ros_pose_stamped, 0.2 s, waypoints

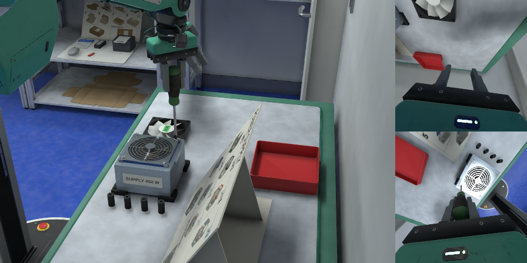R 555 -78 262, 1 0 -100, -77 -63 0, 29. L 564 182 202, 57 -5 -82, 8 100 0, 50. Base. Camera 859 -1146 795, -19 84 -52, 98 22 0
right_pose: {position: {x: 0.5550, y: -0.0778, z: 0.2623}, orientation: {x: -0.903, y: 0.429, z: -0.005, w: 0.000}}
right_gripper: {position: 0.0289}
left_pose: {position: {x: 0.5635, y: 0.1824, z: 0.2019}, orientation: {x: 0.037, y: 0.953, z: -0.014, w: 0.299}}
left_gripper: {position: 0.0500}
base: {forward: 0.0000, left: 0.0000, turn_left: 0.000}

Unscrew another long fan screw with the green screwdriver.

right_pose: {position: {x: 0.5552, y: -0.0781, z: 0.2605}, orientation: {x: -0.979, y: 0.206, z: -0.004, w: 0.001}}
right_gripper: {position: 0.0000}
left_pose: {position: {x: 0.5636, y: 0.1824, z: 0.2017}, orientation: {x: 0.042, y: 0.953, z: -0.015, w: 0.299}}
base: {forward: 0.0002, left: 0.0003, turn_left: 0.000}
